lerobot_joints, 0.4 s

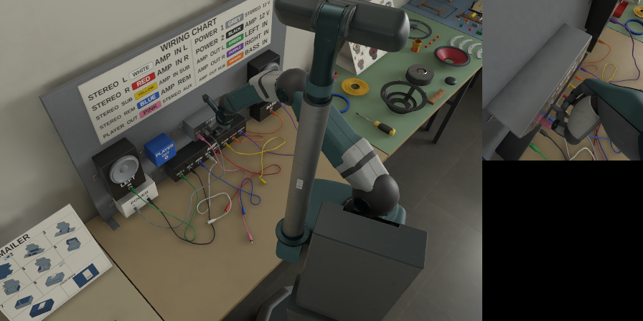R joints -63 56 82 23 94, 329 607 194, -40 54 -74, 78 -22 -58, 0, tips 20 36 106, 18 57 108, 7 45 63. Torso joints 803. Base. Camera -611 102 1326, 60 23 -77, 36 -93 0
{"j1.pos": -63.2, "j2.pos": 55.8, "j3.pos": 81.9, "j4.pos": 22.7, "j5.pos": 93.6, "grip.pos": 0, "thumb_x.pos": 20.0, "thumb_y.pos": 36.5, "thumb_z.pos": 106.0, "index_x.pos": 18.4, "index_y.pos": 56.6, "index_z.pos": 108.2, "middle_x.pos": 6.7, "middle_y.pos": 44.9, "middle_z.pos": 62.8, "t1.pos": 803.1, "forward.pos": 0.0, "left.pos": 0.0, "turn_left.pos": 0.0}

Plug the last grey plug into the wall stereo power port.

{"j1.pos": -63.2, "j2.pos": 56.1, "j3.pos": 80.6, "j4.pos": 23.5, "j5.pos": 93.5, "grip.pos": 0, "thumb_x.pos": 21.0, "thumb_y.pos": 54.5, "thumb_z.pos": 95.0, "index_x.pos": 23.4, "index_y.pos": 36.6, "index_z.pos": 93.2, "middle_x.pos": 6.7, "middle_y.pos": 44.8, "middle_z.pos": 63.2, "t1.pos": 803.3, "forward.pos": 0.0, "left.pos": 0.0, "turn_left.pos": 0.0}
